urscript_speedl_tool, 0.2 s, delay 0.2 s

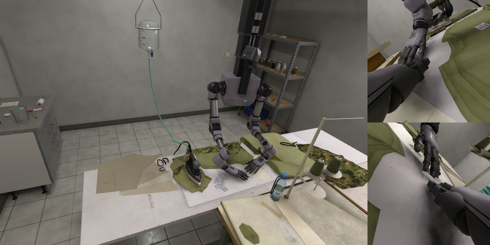R 475 1141 1149, 20 97 -13, 97 -21 -9, 34, tips 56 104 75, 31 147 91, 5 158 96, -20 145 97, -44 122 85. L 653 1131 1261, -24 97 -3, 77 20 61, 29, tips 56 -104 74, 30 -143 97, 5 -153 102, -20 -144 98, -44 -123 85. Base. Camera 1890, 4 50 87, 100 -7 0

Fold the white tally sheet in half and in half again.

speedl(in_tool([-0.008, 0.019, -0.076, 0.00, 0.00, 0.00]), a=5) # right
rq_move(190) # right
set_thumb([0.000, 0.000, 0.000]) # right
set_index([0.000, -0.005, 0.007]) # right
set_middle([0.000, -0.006, 0.002]) # right
set_ring([0.000, 0.000, 0.000]) # right
set_little([0.000, 0.000, 0.000]) # right
speedl(in_tool([0.000, 0.000, 0.000, 0.00, 0.00, 0.00]), a=5) # left
rq_move(180) # left
set_thumb([0.000, 0.000, 0.000]) # left
set_index([0.000, 0.000, 0.000]) # left
set_middle([0.000, -0.007, 0.003]) # left
set_ring([0.000, 0.000, 0.000]) # left
set_little([0.000, 0.000, 0.000]) # left
set_base([0.000, 0.000, 0.00])
